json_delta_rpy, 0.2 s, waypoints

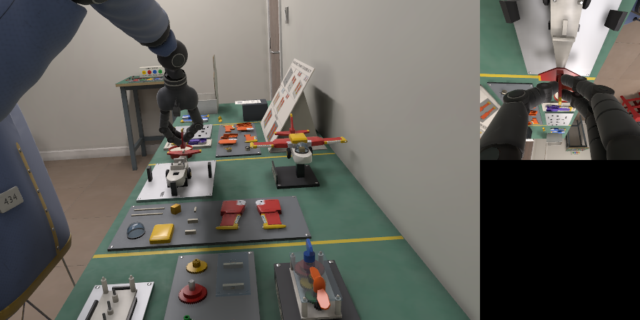R 490 285 98, -7 40 -91, -100 -7 5, 0, tips 0 -12 176, 15 10 178, -15 10 178. Base. Camera 728 -858 398, -6 95 -32, 100 4 -6

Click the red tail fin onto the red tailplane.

{"arm": {"position": {"x": -2.3, "y": 9.5, "z": -2.7}, "rotation": {"roll": 0.4, "pitch": 0.0, "yaw": -0.1}, "thumb": {"thumb_x": 0.0, "thumb_y": 12.1, "thumb_z": -5.3}, "index": {"index_x": 0.0, "index_y": -10.0, "index_z": -4.2}, "middle": {"middle_x": 0.0, "middle_y": -9.7, "middle_z": -3.8}}, "base": {"forward": 0.3, "left": -0.2, "turn_left": 0.0}}
